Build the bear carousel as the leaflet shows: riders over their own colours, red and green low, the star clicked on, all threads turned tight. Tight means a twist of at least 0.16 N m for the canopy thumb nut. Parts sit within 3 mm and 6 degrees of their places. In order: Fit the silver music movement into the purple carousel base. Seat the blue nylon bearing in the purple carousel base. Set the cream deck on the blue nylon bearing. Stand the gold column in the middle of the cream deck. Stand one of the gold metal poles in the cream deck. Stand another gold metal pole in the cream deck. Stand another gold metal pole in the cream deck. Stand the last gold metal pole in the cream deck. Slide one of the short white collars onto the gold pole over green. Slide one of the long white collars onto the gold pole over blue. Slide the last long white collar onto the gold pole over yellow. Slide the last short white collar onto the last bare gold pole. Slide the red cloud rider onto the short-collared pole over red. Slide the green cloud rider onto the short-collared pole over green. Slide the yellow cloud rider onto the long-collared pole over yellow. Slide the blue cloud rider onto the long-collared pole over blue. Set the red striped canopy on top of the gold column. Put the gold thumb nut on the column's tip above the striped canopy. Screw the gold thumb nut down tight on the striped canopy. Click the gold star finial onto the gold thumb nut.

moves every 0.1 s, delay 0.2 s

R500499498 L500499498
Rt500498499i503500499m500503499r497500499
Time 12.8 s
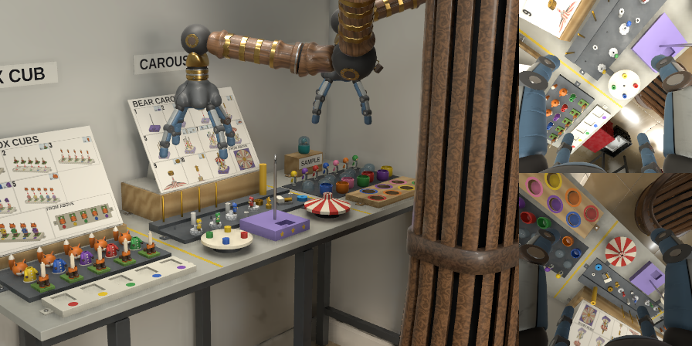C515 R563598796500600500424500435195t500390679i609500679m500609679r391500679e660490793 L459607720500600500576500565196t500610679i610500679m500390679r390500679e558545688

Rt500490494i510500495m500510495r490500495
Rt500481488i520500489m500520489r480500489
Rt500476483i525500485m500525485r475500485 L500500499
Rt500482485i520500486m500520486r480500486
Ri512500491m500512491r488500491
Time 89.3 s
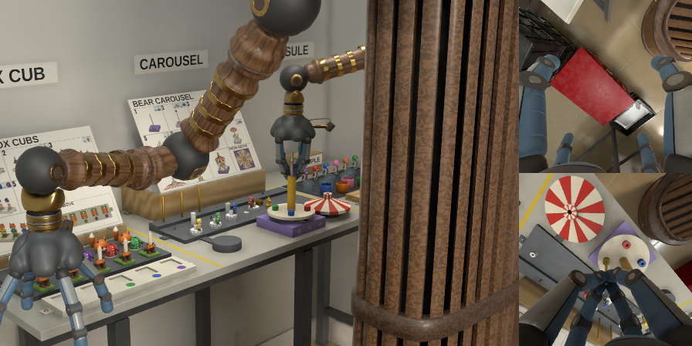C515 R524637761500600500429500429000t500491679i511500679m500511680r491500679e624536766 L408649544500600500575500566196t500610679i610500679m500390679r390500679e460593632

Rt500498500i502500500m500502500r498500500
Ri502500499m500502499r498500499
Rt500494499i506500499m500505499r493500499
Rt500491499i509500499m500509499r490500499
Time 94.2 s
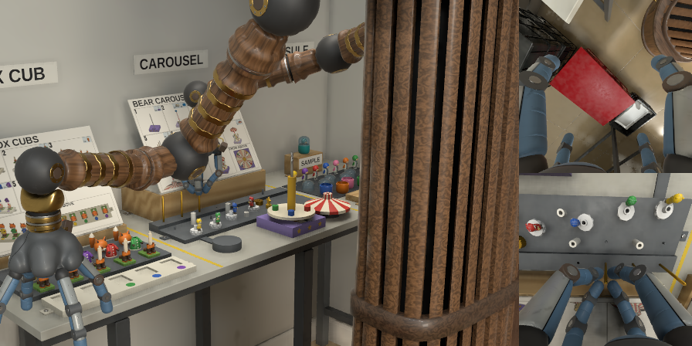C515 R454650767500600500400500497016t500482678i518500679m500517679r483500679e553548751 L407649544500600500575500566196t500610679i610500679m500390679r390500679e460592632

Rt500506500i494500500m500494500r505500500
Rt500506499i494500499m500494499r506500499
Rt500506499i493500499m500493499r506500499
Rt500503498i494500497m500495497r505500497
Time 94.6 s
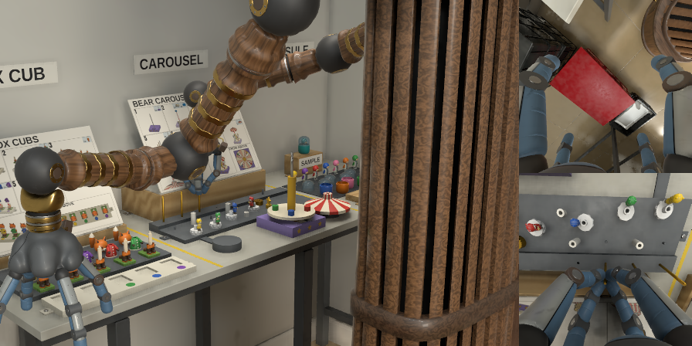C515 R454650767500600500400500497006t500487679i512500680m500513680r487500680e553548751 L407649544500600500575500566196t500610679i610500679m500390679r390500679e460592632

Rt500507496i488500493m500488493r511500493
Rt500512492i482500488m500482488r518500488
Rt500513492i481501487m500481488r519500488
hold
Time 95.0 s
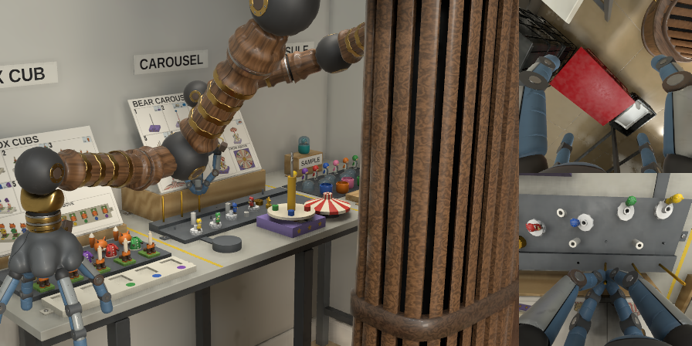C515 R454650767500600500400500497002t500489679i510499680m500511680r489500680e553547751 L407649544500600500575500566196t500610679i610500679m500390679r390500679e460592632

hold
hold
hold
R502499500
hold
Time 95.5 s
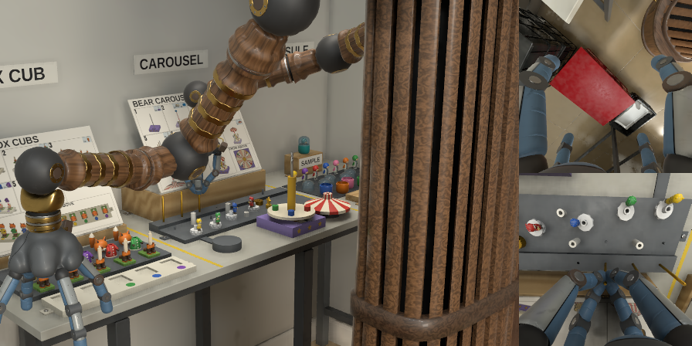C515 R454650767500600500400500497000t500490679i509500679m500510679r489500679e553548751 L407649544500600500575500566196t500610679i610500679m500390679r390500679e460592632

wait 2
R502486500
R503474500e503486507
R509470502500501500500e509482511
R517471504500502500500
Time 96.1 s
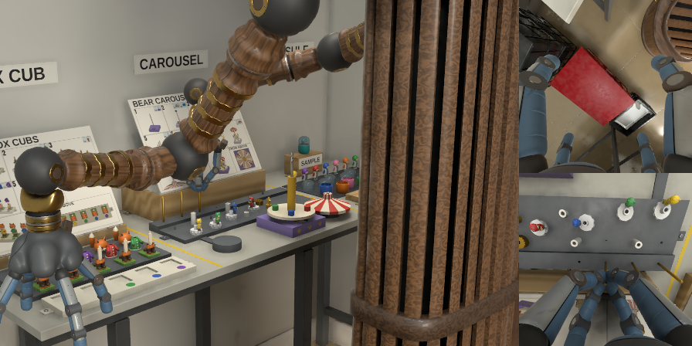C515 R454646767500600500400500498000t500490679i509500679m500510679r489500679e554547752 L407649544500600500575500566196t500610679i610500679m500390679r390500679e460593632

R529470507500507500500
R540471508499511500500
R546472506499513500500
R549473503499513500500e546488516
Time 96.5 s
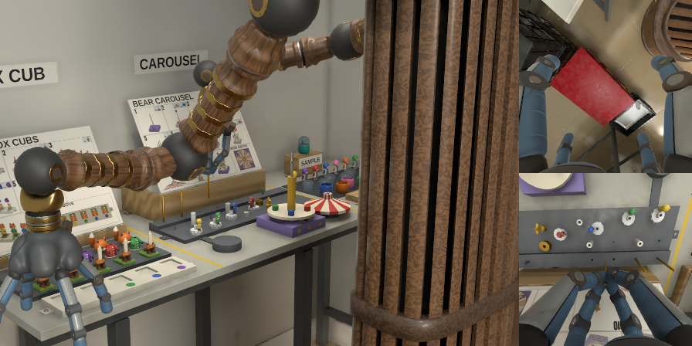C515 R464633769499600501400499505000t500490679i509500679m500510679r489500679e564540759 L407649544500600500575500566196t500610679i610500679m500390679r390500679e460593632

R550474500499513499500
R550474497499514499500
R550475493499514499500
R551477491499513499500i482500489m499482488r519499488e546493504
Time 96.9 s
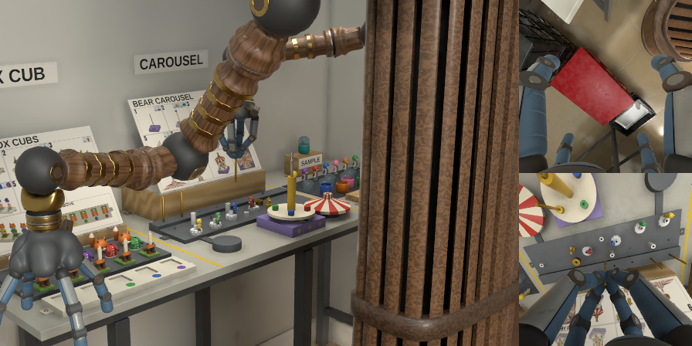C515 R485622770499600501403499525000t500490679i509500679m500510679r489500679e586535766 L408649544500600500575500566196t500610679i610500679m500390679r390500679e460593632

R550479487498513499500e545492502
R550481483498514499500e545494499
R550485479499514499500e544498496
R549489476499513499500e543499494
